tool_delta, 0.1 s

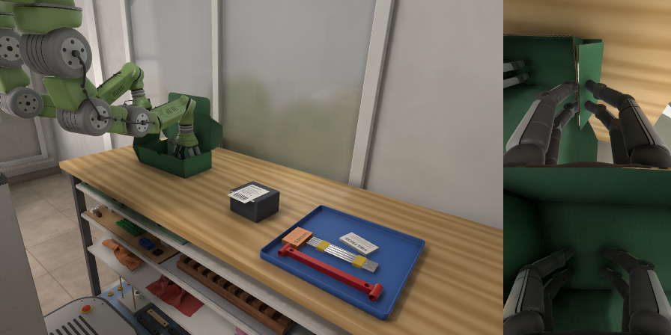R -262 490 1288, 0 100 1, -84 -1 54, 41, tips 18 -28 147, 18 29 147, -18 28 147, -18 -29 147. L -468 375 1429, 19 98 -4, -80 18 58, 0, tips 19 4 145, 18 -11 147, -18 -11 149, -18 3 145. Base. Camera 508, 1 36 93, 100 -3 0

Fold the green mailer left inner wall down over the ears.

R502500509499501500501t500500500i500500501m500500500r500504500 L500528508512503500500t500490496i500522489m500527485r500486492 B500500500
